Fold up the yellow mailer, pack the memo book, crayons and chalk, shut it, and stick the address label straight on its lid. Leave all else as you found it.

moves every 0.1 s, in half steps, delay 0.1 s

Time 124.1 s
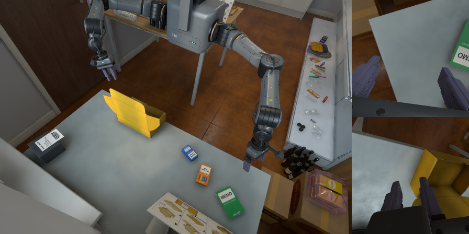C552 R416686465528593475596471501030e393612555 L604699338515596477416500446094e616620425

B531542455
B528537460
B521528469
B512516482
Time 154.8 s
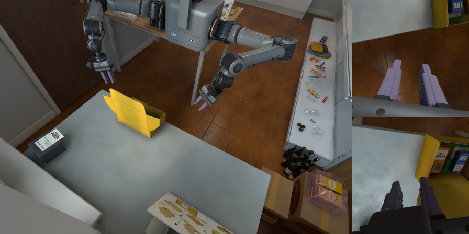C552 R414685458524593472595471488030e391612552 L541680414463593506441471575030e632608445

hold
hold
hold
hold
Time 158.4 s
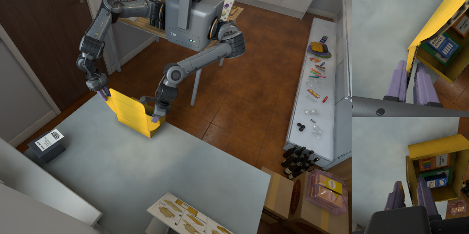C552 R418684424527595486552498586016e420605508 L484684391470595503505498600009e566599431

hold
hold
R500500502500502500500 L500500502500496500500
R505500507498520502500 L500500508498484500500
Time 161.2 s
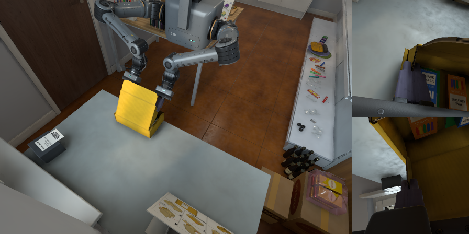C552 R437692439460565436582494443002e409611517 L485693413463558428410495542002e563606430

R510538522464494526500e518572471 L517538516471504511500e448564504
R507532516471496521500e510590482 L512534512478504508500e453564509
R504524509479498516500e501596496 L501530516489504506500e501588494
R503520505483496515500e498586512 L504524511491502504500e571620481
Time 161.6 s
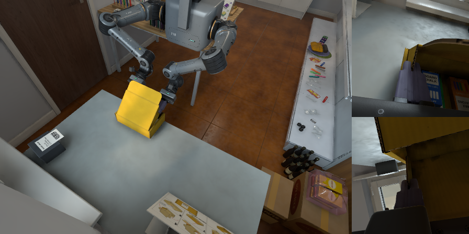C552 R439700443453541422585495447002e412625512 L487699416455537418412496547002e552620431

R505518505483496513500e497570514 L511522508487502504500e572598487
R507514505488498508500e498542510 L513514509491502502500e526538501
R501506504495500503500e499514506 L503506507500500500500e504504501
hold
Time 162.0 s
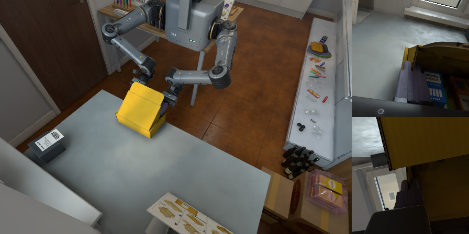C552 R440703444452528417586497449002e411640514 L489703417453527416412497548002e563640429

hold
hold
R498500500500500500512 L502502502502500498512
hold
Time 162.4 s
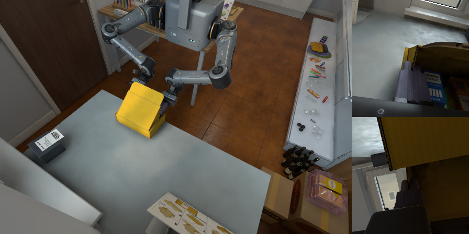C552 R440703444452529417586497449002e411640514 L488703417454527416412497547002e563640429

hold
hold
hold
hold
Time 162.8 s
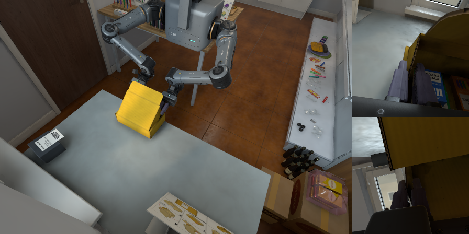C552 R440703444452529417586497449014e411639514 L489703417454528416412497547014e564641429

R503498507502498498500 L504498503504502499500
R508490522515492495500e492444500 L513490515512508490500e499442494
R510482534526488491500e498376491 L521482527520512483500e500394492
R504482529527488489500e522328482 L520484522521512486500e479348504
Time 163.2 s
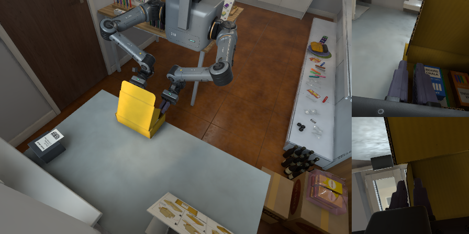C552 R441702448456536418588498453014e410634514 L491702420452536420414498551014e563635428

R494488521524490490500e539328489 L519488506519508485500e469338523
R487490516522492492500e528364516 L519490498517508485500e493364527
R487490514522492492500e501408539 L518490500517508487500e527402519
R491490513522490492500e479440553 L516488501517508487500e549434512
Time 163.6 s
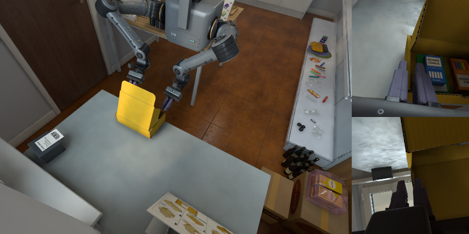C552 R440699452464551422591500458014e415601513 L494699421451549428417500556014e560604431

R492492511522486492486e465460564 L516486499518510489516e570452506
R483494503524474494500e451472584 L521480496527514495500e611454507
R476494497523462496500e437492602 L524470494534516503500e644464512
R474498489520454500500e435518602 L522462492538518514500e668500514
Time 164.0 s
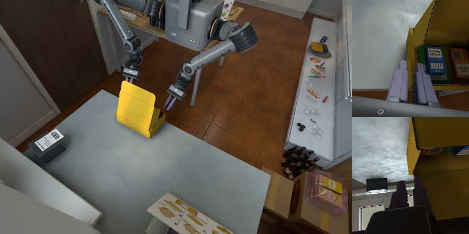C552 R436697453479567429596502474014e409591527 L499695420449565443422494563014e576591433

R469504480516448501500e443540585 L518458489538518524500e677536520
R467508473516444501500e454550567 L515454485541518530500e666562526
R461508470516440503500e467550543 L514450482544518535500e646584533
R459510468518436503500e481546513 L512450482546514535500e614588532
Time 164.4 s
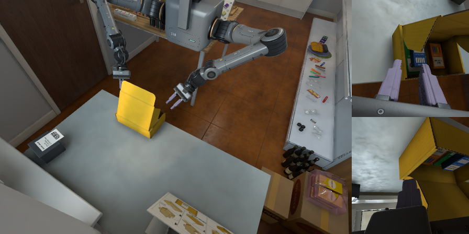C552 R430698449506576435599504514000e397598545 L503685418431567472436461566030e612597437

R461512468520436504500e493542482 L507458485552506528500e567574521
R465510463518438503500e505538454 L498468487555498519500e529554508
R468512447514442503500e520538427 L494476491557488509500e505536497
R473518431509448504500e535542405 L491482494558484503500
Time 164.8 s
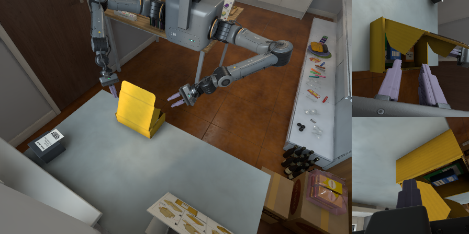C552 R421700440531584455581502559000e395607543 L503677416418558498448428545030e628612442

R482524417506456503500e555542386 L488484498559482501500
R491528409504464503500 L488484498557482501500
R511536411502472502500 L486484497557482501500
R532546419502480502500 L484486499559482501500
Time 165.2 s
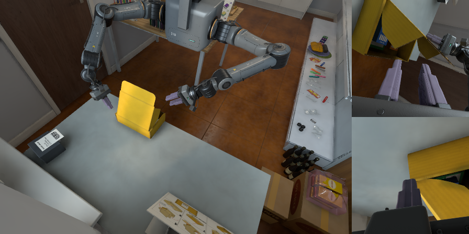C552 R418706422542586470558500581000e407616518 L500673415417555512445416502030e626614440

R553558435502488502500 L482484500558482503500
R562558455 L482484500560482504500
R537536477498502502500 L484484501561482502500
R507512493 L482484500559482501500
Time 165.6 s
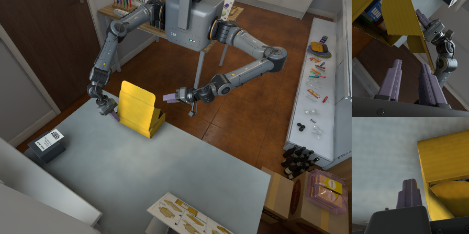C552 R430718410544586475551499586000e425629501 L497669415414545524449425457030e622618437

L478484500558482503500
L482486499553484502500
L492492498533492500500
hold
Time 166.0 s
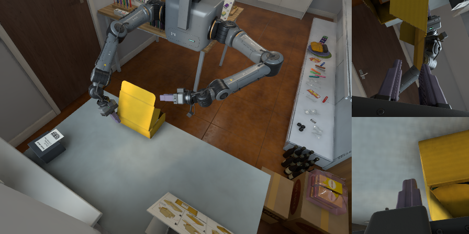C552 R430718410543586474552500585000e425630500 L493666415410533529457449425030e621623436

hold
L498500502
L482502500502498498500
L465504499507498497500e471492484
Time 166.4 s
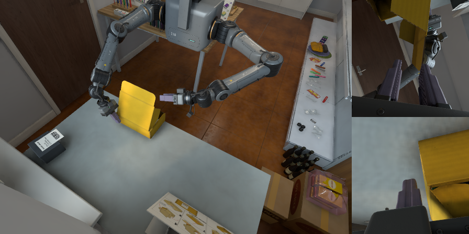C552 R430718409543586474552500585000e425630500 L492666415410533530457451424030e620624436

L458504498507500495500e463494481
L458504496507500495500e461500482
L458504498509500496500
L462502499507500497470
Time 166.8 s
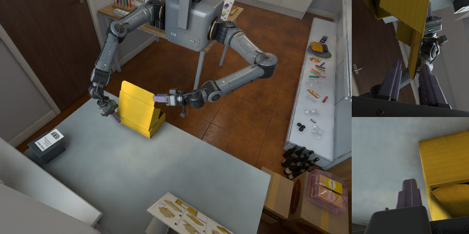C552 R430718409543586474552500585000e425630500 L483667414411534532456457421030e612623432

R500500500 L476504497
hold
hold
hold
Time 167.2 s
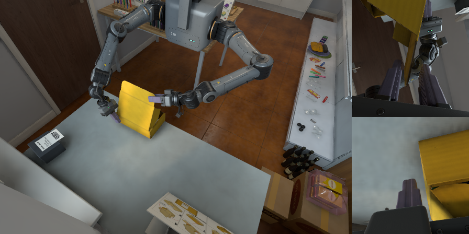C552 R430718409543586474552500585000e425630500 L479667414412534532455459420030e607624430

hold
hold
L500500502502500498500
L501502504498500502500
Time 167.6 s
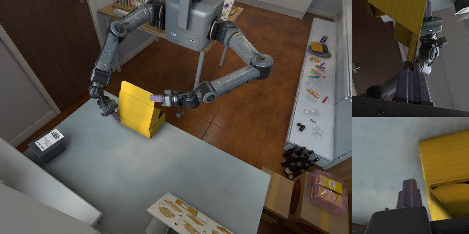C552 R430718409543586474552500585000e425630500 L479667414412534532455459420002e607624430

L506508513477500512500
L512516523459500523500
L515522527450500527500
L515524525448500528500e534520515
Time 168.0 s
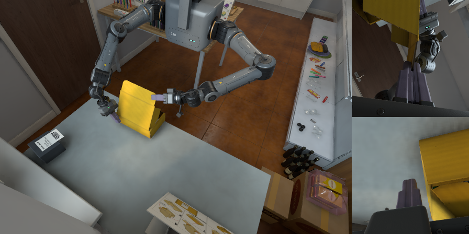C552 R430718409543586474552500585000e425630500 L480669417408530525461439431002e612625432

L514526523448500528500e526518511
L514530523448502528500
L512534521448502528500
L512538521450500527500
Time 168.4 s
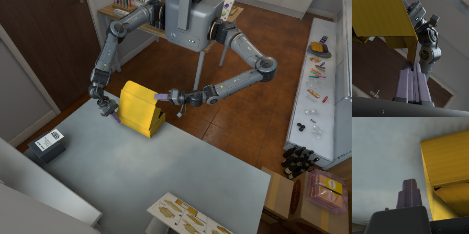C552 R430718409543586474552500585000e425630501 L483673421402516516480409463002e617630434

L511540518452500527500
L508538514452500527500
L502524502448500528500e474534495
L497520495445500530500e469536494
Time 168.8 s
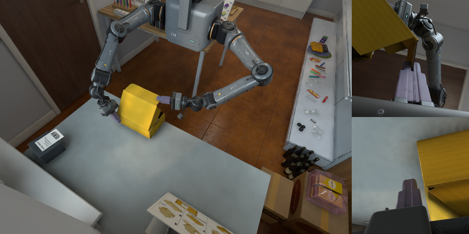C552 R430718410543586474552500585000e425630501 L485681425401500513500400500002e617638435

L495520493445498530500e465538493
L497520493445498530500
L495520493445500530500
L494516491454500526500
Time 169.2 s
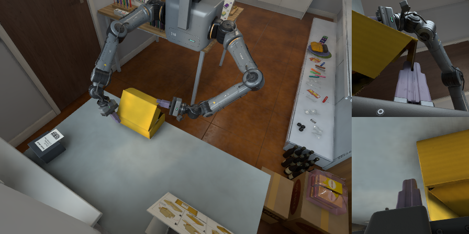C552 R430718410543586474552500585000e425630500 L484685423403483516522411539002e609647434

L498502498491498504500
L503486507532498484500
L507480507548500473500
L505478507552502472500e538450501
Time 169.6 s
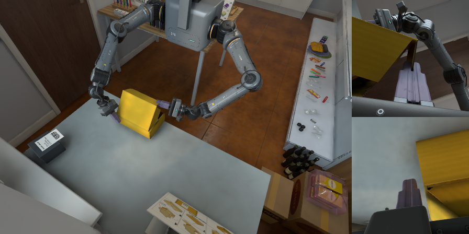C552 R430718410543586474552500585000e425630501 L484685424402484515520409536002e608649434

L503478505552502472500e532452502
L502480502548500473520e528458503
L502488502530500483500
hold
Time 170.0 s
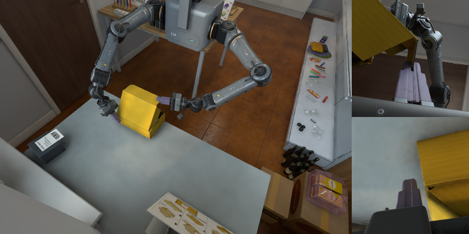C552 R430718409543586474552500585000e425630500 L485680424401500512500400500002e615639434

hold
L500500500
hold
hold
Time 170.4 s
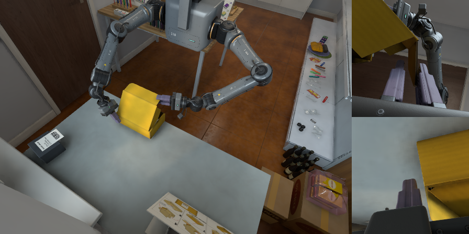C552 R430718409543586474552500585000e425630501 L485680424401501512499400498022e616638435

hold
L506500499
L538500495
L567496493496500497478
L555474499483500482500
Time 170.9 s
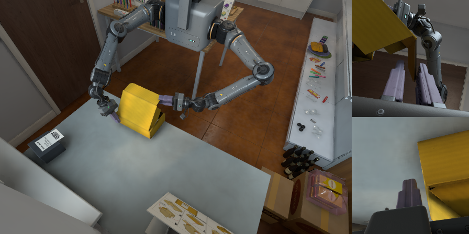C552 R429718409543586474552500585000e425630501 L490680424401501512499400499022e619638436

L521450508468500467500
L493448515459500459500
L478464518457500457500
L463482521457500459500e467438479
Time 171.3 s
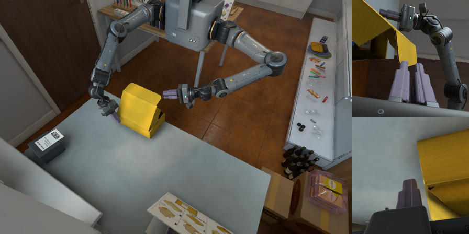C552 R430718409543586474552500585000e425630501 L494671426404527508475406523003e629626441

L451494523457500459500
L443500521457498457500
L441502521459498459500
L440502523459498459500e367412474
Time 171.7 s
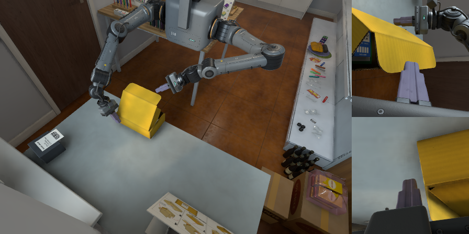C552 R430718409543586474552500585000e426630500 L483670430417556494449430551000e616613435

L440502525457498459500e343402490
L440502525457498459500e329404509
L440502525459498459500e319412532
L440504525459498457500
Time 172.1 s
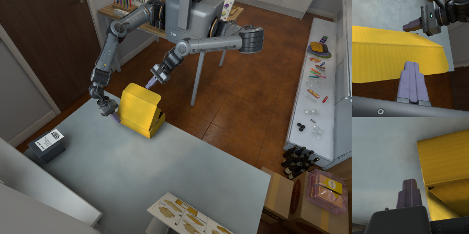C552 R430718409543586474552500585000e425630500 L471670435435571475434463566000e584593432

L444504524461498460500
L466502516476498477500
L489502506491498492500
L502502498
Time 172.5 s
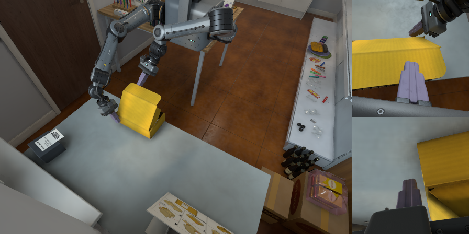C552 R429718410543587474552500585000e425630500 L460671440454576454429500570000e551582444

hold
R500500502 L498504502
R504500509 L498518500
R511500514502498500500 L501532496502498500500
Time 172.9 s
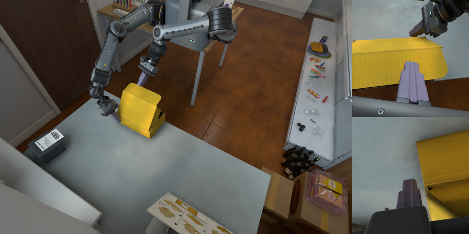C552 R430718410543586474552500585000e425630501 L460672439455576454428500570000e550582444

R510500510 L506540503
L508542510500500500500
R502500502 L508544514498500502500
L508542514e480516500
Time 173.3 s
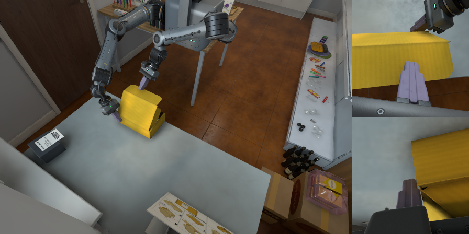C552 R432718411543587475552500586000e423628502 L461680440455576453428500569000e548586443

L506544511e480518500
L503544505498500502500e482524497
L500546500e483528495
L498546500
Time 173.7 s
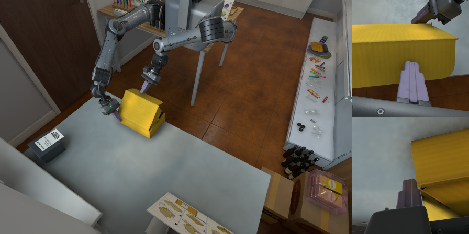C552 R432718412543587475551500586000e423628502 L462690442454575452428500569000e543591442

L498546498505500495500
L497544495510500490500
L497544495512500488500
L498544498512500488500
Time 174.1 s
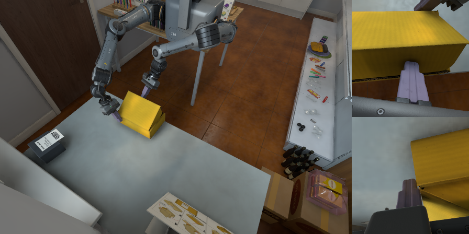C552 R432718412543587475551500586000e423628502 L462699442458579456428500569000e541597441

L502546502512500490500
L501542504510500492500
L502526502
L498508500502500498500
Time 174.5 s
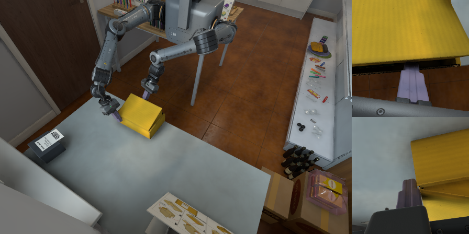C552 R431718412543587475551500586000e423628502 L463708443464585462428500569000e539603440

L498502498
hold
R498494502 L498496498
R477464504498502500500 L509474508500500498500e505478505
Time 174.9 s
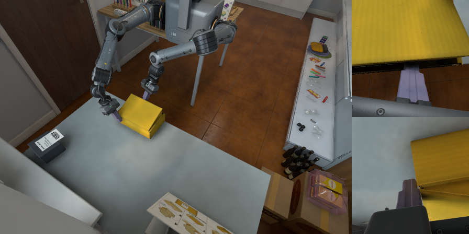C552 R431718412543587475551500586000e423628502 L463709444464586463428500569000e539603440

R451434511498508500500 L517448518502502498500e517456507
R433430530496524497500 L513432509502502498500
R437440551493540495526 L505430487503500496500
R446446567491548492500 L487458461505500497500
